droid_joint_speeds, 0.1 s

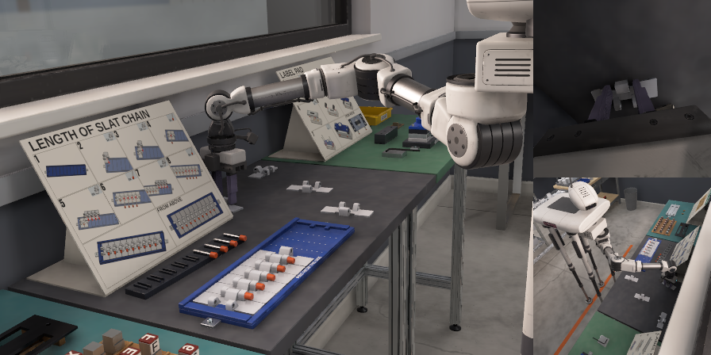R joints 44 103 -102 78 -75 80 135, 841 -62 20, 1 0 -100, -97 23 -1, 35. Torso joints 618. Base. Camera 39 1139 477, 48 -83 -28, -87 -48 -5

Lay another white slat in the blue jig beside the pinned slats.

[0.00, 0.00, 0.00, 0.00, 0.00, 0.00, 0.00, 0.91, 0.000, 0.000, 0.000, 0.00]
